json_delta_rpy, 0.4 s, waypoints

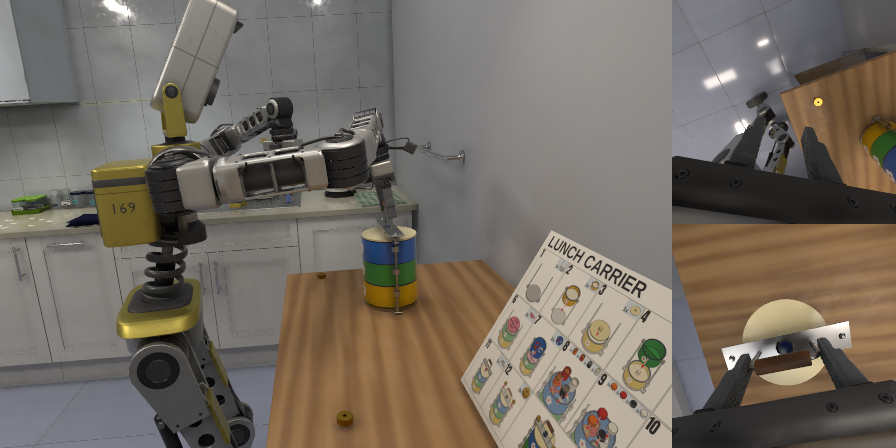R 507 -43 236, 19 -3 -98, -14 -99 0, 76. L 310 280 279, 1 0 -100, 72 -69 0, 43. Base. Camera 134 -1104 481, 22 95 -24, 97 -24 -6

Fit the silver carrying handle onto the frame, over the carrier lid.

{"right": {"position": {"x": -0.9, "y": -0.1, "z": -9.0}, "grip": 0.60}, "left": {"position": {"x": -0.1, "y": 0.0, "z": 0.0}}}
